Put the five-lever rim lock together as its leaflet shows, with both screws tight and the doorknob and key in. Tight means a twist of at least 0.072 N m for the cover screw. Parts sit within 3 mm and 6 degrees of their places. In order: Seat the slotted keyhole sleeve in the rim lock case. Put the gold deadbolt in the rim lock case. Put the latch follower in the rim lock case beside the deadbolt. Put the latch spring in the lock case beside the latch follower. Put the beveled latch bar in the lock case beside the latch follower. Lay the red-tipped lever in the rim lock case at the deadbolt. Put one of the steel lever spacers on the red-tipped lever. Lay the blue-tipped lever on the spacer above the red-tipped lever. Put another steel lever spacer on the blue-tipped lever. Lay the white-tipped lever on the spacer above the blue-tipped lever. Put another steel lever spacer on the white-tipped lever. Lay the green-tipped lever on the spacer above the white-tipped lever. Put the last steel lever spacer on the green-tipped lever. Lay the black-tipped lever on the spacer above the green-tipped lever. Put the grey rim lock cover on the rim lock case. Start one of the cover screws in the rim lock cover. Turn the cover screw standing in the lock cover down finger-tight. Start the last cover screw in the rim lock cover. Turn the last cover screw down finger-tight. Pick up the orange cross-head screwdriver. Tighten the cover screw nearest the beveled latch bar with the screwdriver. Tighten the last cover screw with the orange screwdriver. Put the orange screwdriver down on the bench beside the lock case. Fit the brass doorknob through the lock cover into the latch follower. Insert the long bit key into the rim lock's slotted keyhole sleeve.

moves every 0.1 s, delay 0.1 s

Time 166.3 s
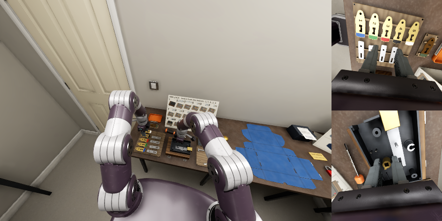C545 R529695358500600500468500405025e538580316 L461679371500600500519500598038e461566329

R540481487500514501500
R552489483500518501500
R558497481500520500500
R558501481500521499500e535492498 Le500501500
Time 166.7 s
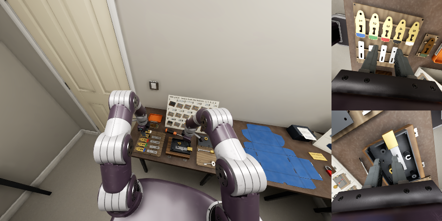C545 R546688353499600500449500414025e551572313 L461679372500600500519499598038e461566329

R558501481500521499497
R558502481499520499500
R558502480499520499500
R559501481500521499500
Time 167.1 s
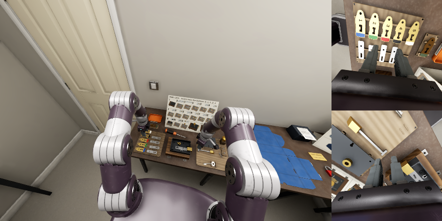C545 R570690345499600500425499433022e567571310 L461680371500600500519500598038e461567329

R558501481500521500500
R558504481500522500500
R555509482500522499500
R545518485499517499500
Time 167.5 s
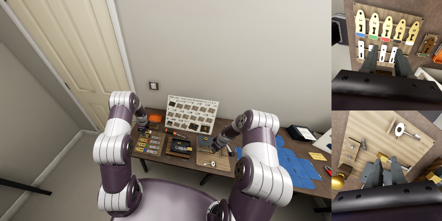C545 R595691338498600501408499461022e583573306 L460680372500600501519499598038e461567329

R533525489499510499500
R519525494
R508519497
R502511498
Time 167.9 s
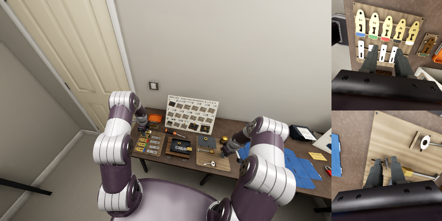C545 R606701334498600500404498473022e590581307 L460680372500600501519499598038e461567329

R499503499501501499500
R499500499
hold
hold
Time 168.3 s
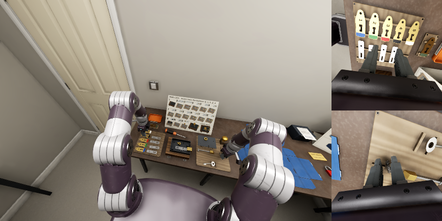C545 R607703334499600500404499473022e590582307 L460680371500600501519499598038e461567329

hold
R500502499500499500500
R500505498
R500507498
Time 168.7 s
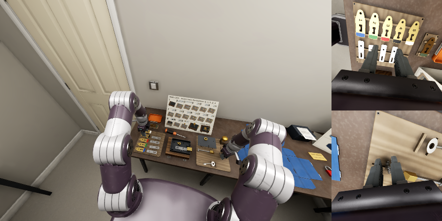C545 R607704334499600500404499473022e591583307 L460680372500600501519499598038e461567329

R500508499500499499493
R500507500
R499506500
R499503500
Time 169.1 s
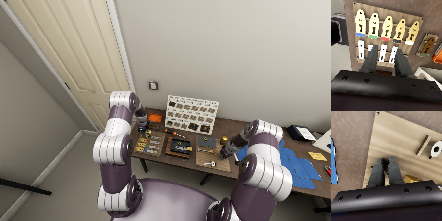C545 R607708334500600500404500472015e591586309 L460680372500600501519499598038e461567329

hold
hold
R500499499500500500493
hold
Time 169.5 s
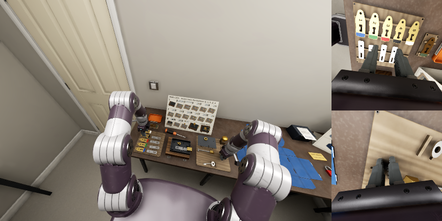C545 R607708334500600500404500472013e591586309 L460680372500600501519499598038e461567329

hold
hold
hold
R499499499500500500497
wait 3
R497499498
R494499496
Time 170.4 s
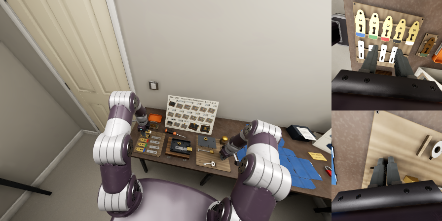C545 R607708334500600500404500472010e590586309 L460680372500600501519499598038e461567329

R493499496
R493499496500500500507
hold
R498499498
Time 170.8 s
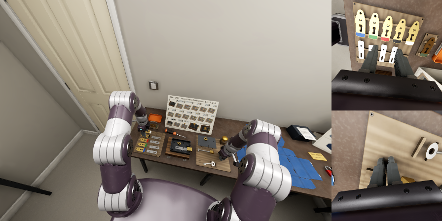C545 R604708332500600500404500472017e589585309 L460680372500600501519499598038e461567329

hold
R499499500
R498499504
R497499509
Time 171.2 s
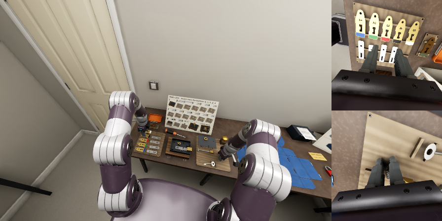C545 R604708333500600500404500472017e589586309 L460680372500600501519499598038e461567329

R496499511
R497498510
R498498505
hold
